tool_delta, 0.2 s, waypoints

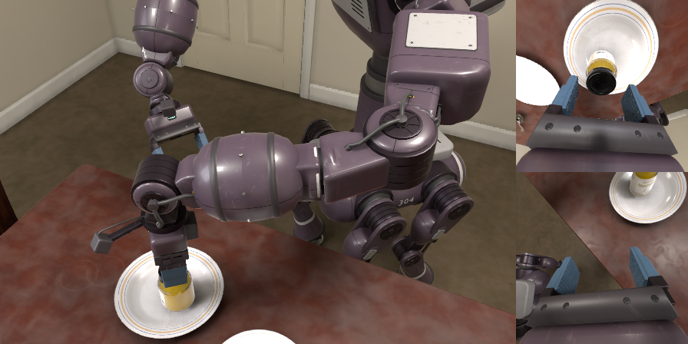R -155 641 751, 37 70 -62, -86 0 -51, 81. L -151 652 503, -2 100 -2, -27 1 96, 70. Camera 767, -1 67 74, 100 1 0

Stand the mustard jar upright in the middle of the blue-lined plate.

R500500500 L496502477506514500500
